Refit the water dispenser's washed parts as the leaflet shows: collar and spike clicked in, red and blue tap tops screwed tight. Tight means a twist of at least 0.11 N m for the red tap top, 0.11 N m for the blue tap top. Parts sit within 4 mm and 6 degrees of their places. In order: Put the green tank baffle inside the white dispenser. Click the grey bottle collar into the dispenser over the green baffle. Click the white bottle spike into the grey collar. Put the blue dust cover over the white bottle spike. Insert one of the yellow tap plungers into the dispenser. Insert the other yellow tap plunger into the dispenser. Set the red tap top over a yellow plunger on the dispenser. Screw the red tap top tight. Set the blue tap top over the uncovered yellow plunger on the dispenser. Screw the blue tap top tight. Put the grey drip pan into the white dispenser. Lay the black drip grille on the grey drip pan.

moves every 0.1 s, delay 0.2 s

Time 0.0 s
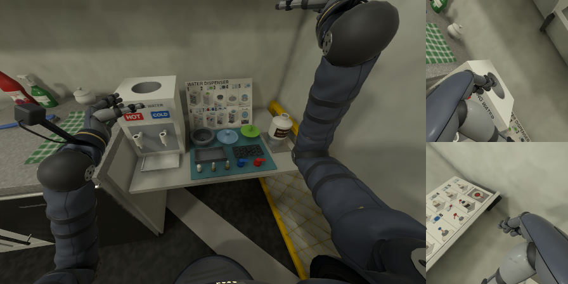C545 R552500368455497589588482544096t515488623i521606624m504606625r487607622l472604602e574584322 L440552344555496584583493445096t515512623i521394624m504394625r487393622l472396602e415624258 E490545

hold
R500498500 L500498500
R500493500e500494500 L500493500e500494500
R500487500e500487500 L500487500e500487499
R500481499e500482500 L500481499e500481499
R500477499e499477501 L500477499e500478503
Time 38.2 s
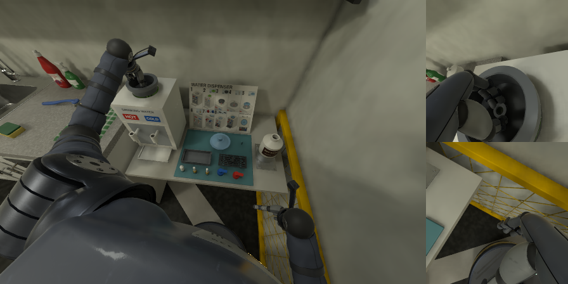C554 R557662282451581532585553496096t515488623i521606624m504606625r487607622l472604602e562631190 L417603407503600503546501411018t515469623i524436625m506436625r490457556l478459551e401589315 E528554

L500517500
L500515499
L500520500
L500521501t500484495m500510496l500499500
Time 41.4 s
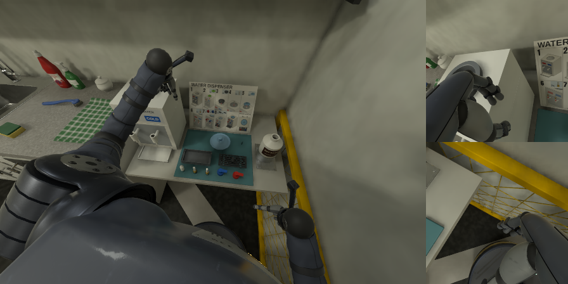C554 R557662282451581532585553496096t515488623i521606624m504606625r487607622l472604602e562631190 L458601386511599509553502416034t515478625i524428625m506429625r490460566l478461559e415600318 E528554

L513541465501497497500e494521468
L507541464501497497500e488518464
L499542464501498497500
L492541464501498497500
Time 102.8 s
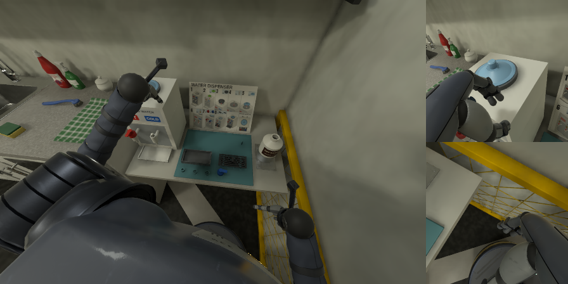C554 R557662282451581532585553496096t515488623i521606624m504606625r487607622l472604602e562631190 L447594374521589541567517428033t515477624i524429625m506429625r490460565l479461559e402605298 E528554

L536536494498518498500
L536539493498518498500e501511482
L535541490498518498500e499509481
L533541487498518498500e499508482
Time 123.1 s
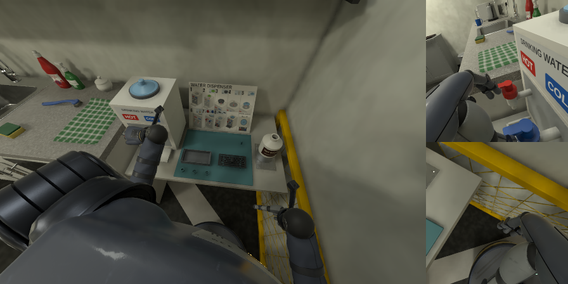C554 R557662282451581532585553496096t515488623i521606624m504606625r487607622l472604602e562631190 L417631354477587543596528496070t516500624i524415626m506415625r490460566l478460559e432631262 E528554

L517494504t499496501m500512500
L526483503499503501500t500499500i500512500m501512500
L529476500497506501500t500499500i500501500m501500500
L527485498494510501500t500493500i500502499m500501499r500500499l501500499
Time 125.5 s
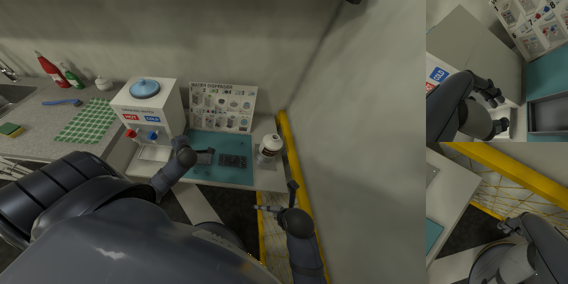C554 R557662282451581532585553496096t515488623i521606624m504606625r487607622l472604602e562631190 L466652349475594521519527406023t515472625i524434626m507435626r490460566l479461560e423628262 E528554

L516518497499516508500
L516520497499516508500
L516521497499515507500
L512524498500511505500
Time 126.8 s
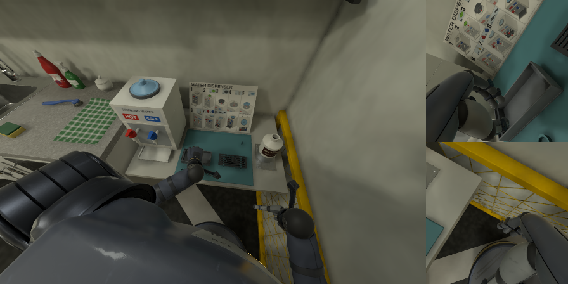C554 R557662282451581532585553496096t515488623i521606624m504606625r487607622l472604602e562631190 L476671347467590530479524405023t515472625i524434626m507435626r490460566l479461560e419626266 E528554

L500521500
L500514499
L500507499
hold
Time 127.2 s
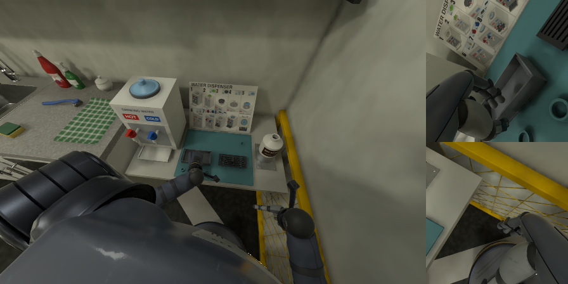C554 R557662282451581532585553496096t515488623i521606624m504606625r487607622l472604602e562631190 L476682347467590530479524405023t515472625i524434626m507435626r490460566l479461560e421627265 E528554

hold
hold
Lt500493500i500506500m500506500
hold
Lt500493500i500507500m500506500
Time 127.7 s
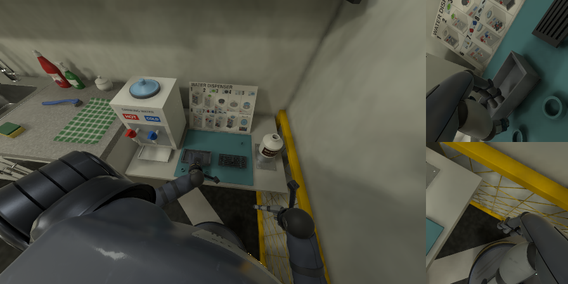C554 R557662282451581532585553496096t515488623i521606624m504606625r487607622l472604602e562631190 L476683347467590530479524405022t515472625i524435626m507435626r490460566l479461560e421627265 E528554

Lt500494500i500507500m500506500
Lt500494500i500507500m500506500
Lt500494499i500507499m500506499
L500495500t500496499i499503499m500502499
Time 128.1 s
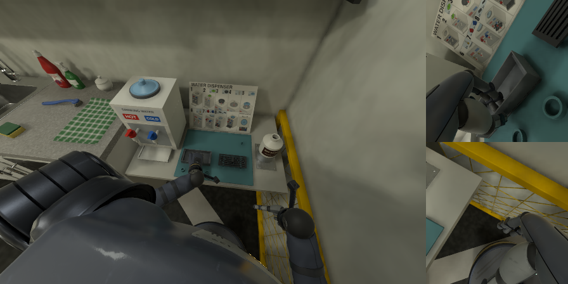C554 R557662282451581532585553496096t515488623i521606624m504606625r487607622l472604602e562631190 L476683347467590530479524405003t515462625i524445626m507444626r490460566l479461560e421627265 E528554

L500485500t501489496i498506497m499505497r500500498l500500499
L497475500t502480492i497509496m499509495r500500497l500500497
L493468499t503477490i497512495m499512494l501500497
L482470495501500500500r500500497e477488497
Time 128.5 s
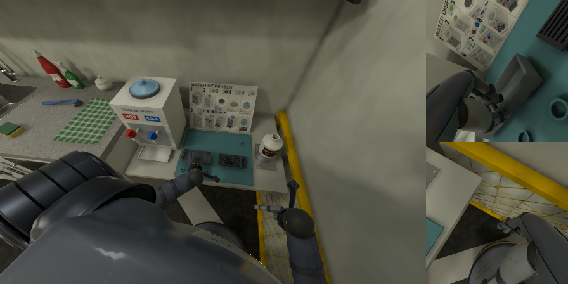C554 R557662282451581532585553496096t515488623i521606624m504606625r487607622l472604602e562631190 L476677347467590530479524405000t515460624i524447625m506445626r490460565l479461558e419626265 E528554

L466481489502500500500t503479491r500500497l501499498e463478491
L454491486502501499500m498513493r500500497l500500498
L450495487502501499500r500500497l500500498
L450497489502501500500r500500497l500500498
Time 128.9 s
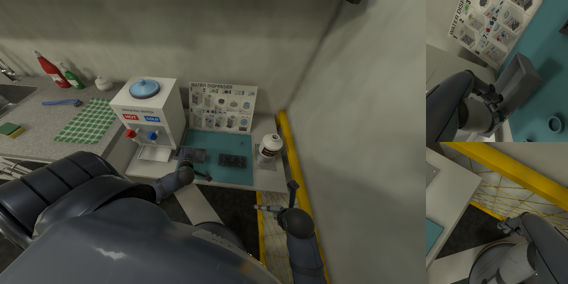C554 R557662282451581532585553496096t515488623i521606624m504606625r487607622l472604602e562631189 L463669343468589532479526406000t515459624i523447625m507445626r490460561l479460555e405618261 E528554

L450499490502500500500
L450500492502500500500r500499498l500499498e468462488
L449501493502501500500e472462489
L448503495502501500500e478465488
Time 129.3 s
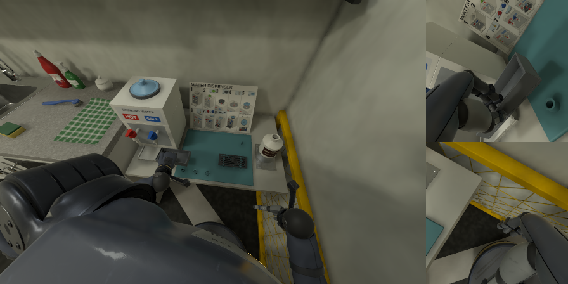C554 R557662282451581532585553496096t515488623i521606624m504606625r487607622l472604602e562631190 L441668339469589534478528407000t515459624i523447625m506446626r491460558l479460553e389602255 E528554

L448504496502500500500r499499499l500499499e484469487
L452505500503500501500e490477489
L457508506
L469512513501500500500r500499499
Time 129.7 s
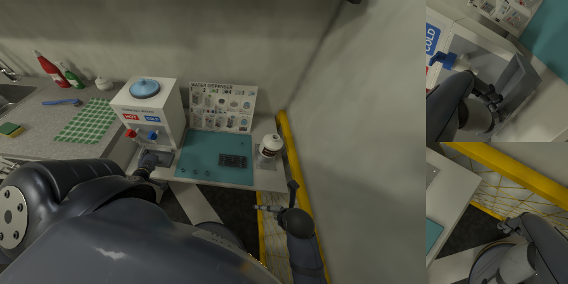C554 R557662282451581532585553497096t515488623i521606624m504606625r487607622l472604602e562631190 L419669338470588537477531408000t515459624i523447625m506446626r490459557l478459552e382588250 E528554

L486515518501500500500
L497512516
L500505508
hold
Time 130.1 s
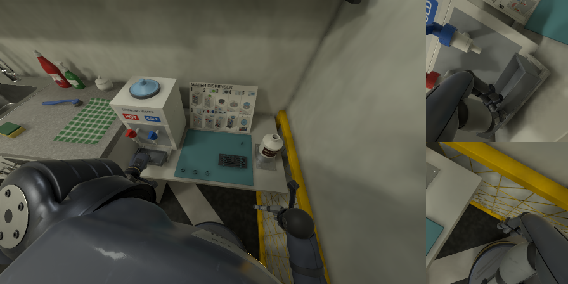C554 R557662282451581532585553496096t515488623i521606624m504606625r487607622l472604602e562631189 L411675344470587539477532408000t515459624i523447625m506446625r490458556l478458551e383591251 E528554

L501499499
hold
hold
L502503509502499500500
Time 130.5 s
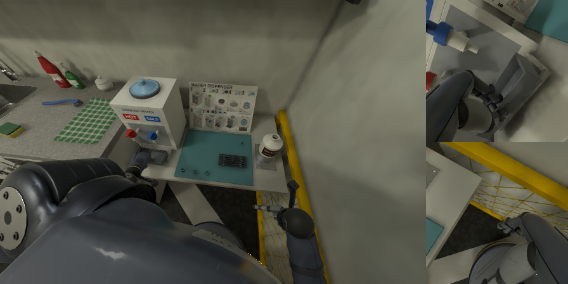C554 R557662282451581532585553496096t515488623i521606624m504606625r487607622l472604602e562631190 L411675344470587538477532408000t515459624i523447625m506446626r490458556l478458551e383591252 E528554

L503506518504498500500e508516508
L503507523505498500500
L503508522504498500500
L503509516
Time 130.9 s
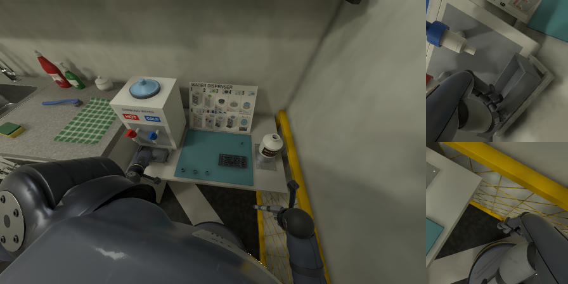C554 R557662282451581532585553496096t515488623i521606624m504606625r487607622l472604602e562631190 L411677351469585542479537409000t515459624i523447625m506446625r490458556l478458551e386597255 E528554

L502510509501500500500
L501510503
L500510500
L500506500
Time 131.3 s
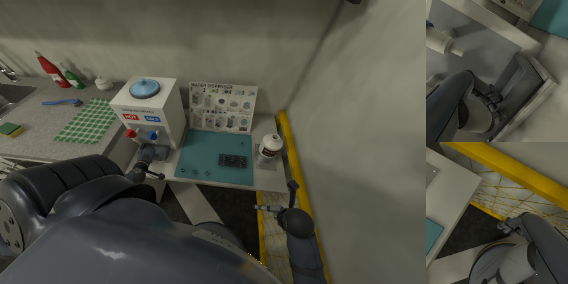C554 R557662282451581532585553496096t515488623i521606624m504606625r487607622l472604602e562631190 L412682356468584543480538410000t515459624i523447625m506446625r490458556l478458551e390603257 E528554

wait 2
Lt501489496i499506498m500506497
L500500500t500501500i500501500m500501500
Lt500502500i500499500m500499500
L500499500t500502500i500497500m500497500
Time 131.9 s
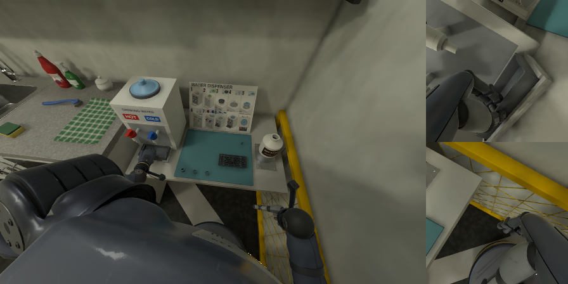C554 R557662282451581532585553496096t515488623i521606624m504606625r487607622l472604602e562631190 L412683356468584543480538410000t514460624i524446626m506445626r490458556l478458551e391604257 E528554

Lt500503500i500496500m500496500
L500497499t500507500i500492500m500493500r500501502l500501501
L500489494t501506500i500494500m500495500r500503503l500501504
L501480486r500501506l500501503e488482491
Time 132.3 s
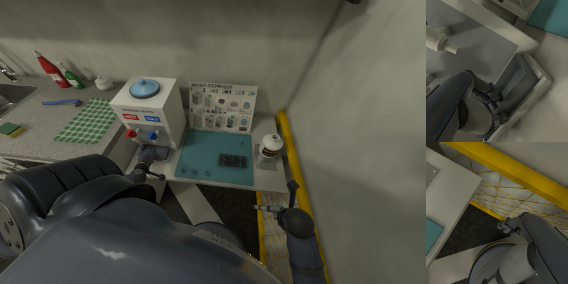C554 R557662282451581532585553496096t515488623i521606624m504606625r487607622l472604602e562631190 L412683356468584543480538410009t514464624i524441626m506440626r490458557l478459552e390603256 E528554

L503479472r500501504l501502503e488479481
L506482462r500500503l501501504e492481472
L509486463r500500502l501501504e496485472
L509488472r500500502l500500503e499490479
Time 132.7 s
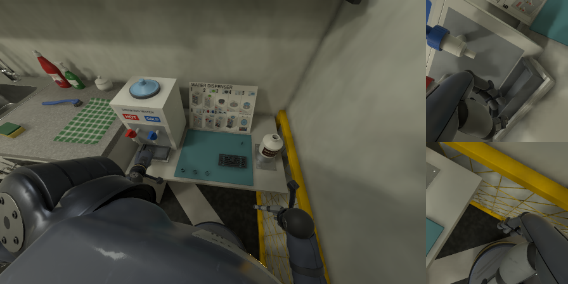C554 R557662282451581532585553496096t515488623i521606624m504606625r487607622l472604602e562631190 L414675345468585543479538410016t515468624i524438626m506437626r490460562l479461556e386595249 E528554

L506494485r500500502e500495488
Lr500500502l500500501e500498497
Lr500500502
hold
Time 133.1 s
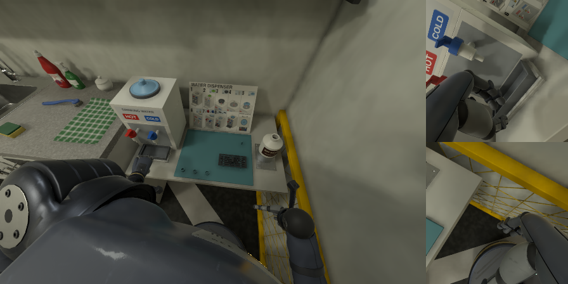C554 R557662282451581532585553497096t515488623i521606624m504606625r487607622l472604602e562631190 L416672337468584543479539410016t515468624i524438626m506437626r490460565l479461559e385592243 E528554

hold
Lt500505501i500494501m500503497
Lt499518503i498479503m499515485
Lt500532501i495466500m499518468
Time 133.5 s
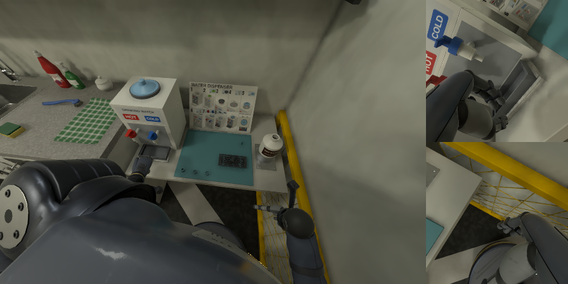C554 R557662282451581532585553496096t515488623i521606624m504606625r487607622l472604602e562631190 L416672337468584543479538410016t515468624i524437626m506438626r490460566l479461559e386593243 E528554

Lt500536498i495466497m501513459
Lt500527496i494478495m501504470
Lt500514497m501501485
Li497497499m500501494
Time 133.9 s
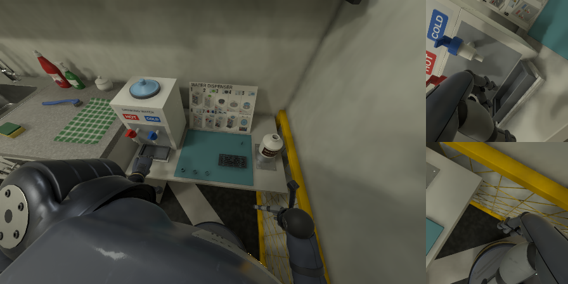C554 R557662282451581532585553496096t515488623i521606624m504606625r487607622l472604602e562631190 L416672337468584543479538410065t515507625i518397625m506457582r490460566l479461559e386593243 E528554

Lm500500495
L502500500500499499500t500496501i499504500
L512499500499496497500t500489501i499511501
L524497501498492494500t500487501i500516501
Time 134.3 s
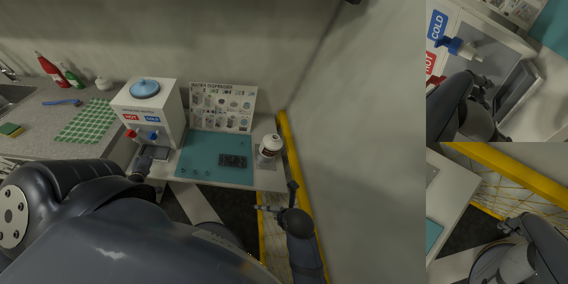C554 R557662282451581532585553496096t515488623i521606624m504606625r487607622l472604602e562631190 L416672337469585543480539410069t515511623i515397624m506457575r490460566l479461559e386593243 E528554

L534496502497488491500t500488500i500513500
L541495502497486489500t500489500i500513500e520529504
L543495502497486489500t500488500i500513500
L542495502498486489500t500487500i500512500
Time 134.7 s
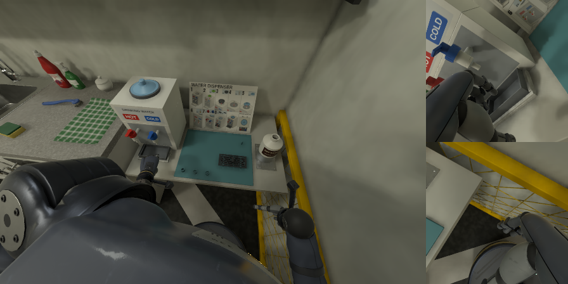C554 R557662282451581532585553496096t515488623i521606624m504606625r487607622l472604602e562631190 L428671337472589536496537407047t515497624i515413625m506457574r490460566l479461559e390599243 E528554

L542496502499485488500t500489500i500512500
L542496502499485488500t500491500i500510500e541533501
L542495502500486489500t500491500i500505500
L541495502501486489500t500501500
